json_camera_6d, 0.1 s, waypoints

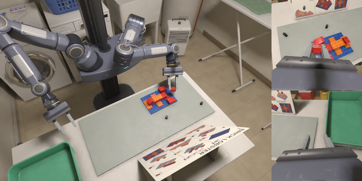R -320 181 806, 50 85 16, -77 53 -36, 47. L 222 -18 1005, 6 99 12, -100 6 -1, 30. Base. Camera 1748, -2 -59 -81
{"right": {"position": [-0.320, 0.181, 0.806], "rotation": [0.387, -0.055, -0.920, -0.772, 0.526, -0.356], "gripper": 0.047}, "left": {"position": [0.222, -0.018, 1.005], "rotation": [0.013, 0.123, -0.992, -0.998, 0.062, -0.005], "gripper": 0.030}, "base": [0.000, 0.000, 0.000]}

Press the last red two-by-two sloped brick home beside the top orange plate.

{"right": {"position": [-0.320, 0.181, 0.806], "rotation": [0.389, -0.054, -0.919, -0.771, 0.528, -0.357], "gripper": 0.047}, "left": {"position": [0.212, -0.015, 1.003], "rotation": [-0.147, 0.116, -0.982, -0.983, -0.129, 0.132], "gripper": 0.000}, "base": [0.000, -0.001, -0.001]}
